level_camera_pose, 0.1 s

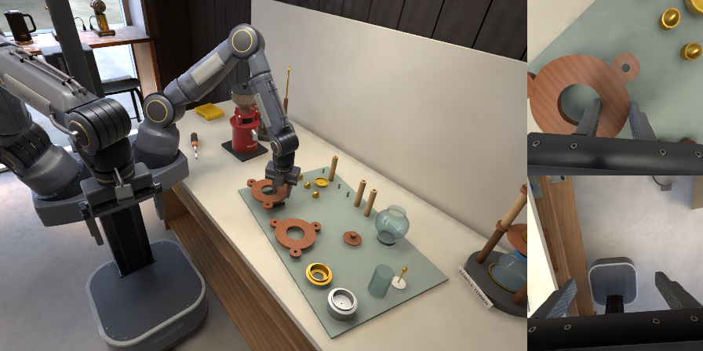R -245 463 441, 0 100 0, -80 0 -60, 110. L 93 716 858, 4 99 13, 94 1 -33, 37. Base. Camera 781, 2 60 80, 100 -4 0
R439616360500600500420500440110 L523679465504599513594501467037 B500500500

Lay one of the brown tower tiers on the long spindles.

L523676465504599513594501467000
